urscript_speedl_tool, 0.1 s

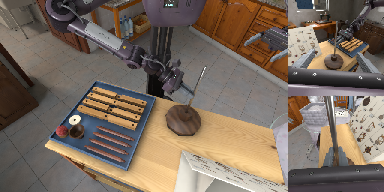R 206 474 404, 81 45 -37, -42 0 -91, 11. L 472 330 517, -87 26 -41, -43 0 90, 110. Base. Camera 690, 1 77 64, 100 -1 0

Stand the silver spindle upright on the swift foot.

speedl(in_tool([-0.023, -0.002, 0.010, 0.00, 0.00, 0.00]), a=5) # right
rq_move(254) # right
speedl(in_tool([0.000, 0.000, 0.000, 0.00, 0.00, 0.00]), a=5) # left
rq_move(0) # left
set_base([0.000, 0.000, 0.00])
